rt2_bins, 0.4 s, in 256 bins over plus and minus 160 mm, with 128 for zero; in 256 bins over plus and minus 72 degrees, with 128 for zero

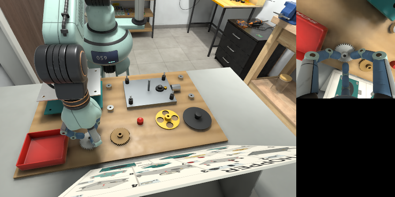R 628 -16 33, 1 0 -100, -5 100 0, 27, tips 0 -21 133, 18 10 133, -19 11 132. Base. Camera 916 94 470, -69 14 -71, 15 99 5

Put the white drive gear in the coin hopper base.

0 129 127 118 128 128 128 207 128 128 128 128 128 128 128 128 128 128 128 128
